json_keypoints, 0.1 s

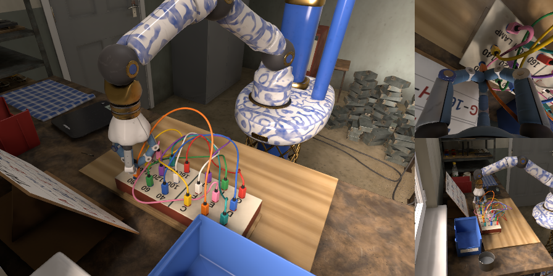R 637 -125 90, -1 -1 -100, -9 100 -1, 1, tips 0 -6 131, 9 4 132, -8 4 132. Base. Camera 968 263 521, -71 -41 -58, -52 85 3
{"arm": {"points": [637.7, -124.4, 210.4, 637.7, -135.6, 90.5, 635.8, -114.8, 90.3], "thumb": [0.0, -6.4, 130.7], "index": [9.3, 3.5, 132.4], "middle": [-8.4, 3.7, 132.2]}, "base": [0.0, 0.0, 0.000]}

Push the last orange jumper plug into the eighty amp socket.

{"arm": {"points": [637.7, -131.3, 207.5, 637.5, -142.3, 87.6, 635.7, -122.4, 87.5], "thumb": [0.0, -2.0, 128.4], "index": [-1.7, -0.4, 125.2], "middle": [2.6, -1.3, 124.4]}, "base": [0.1, 0.1, 0.000]}
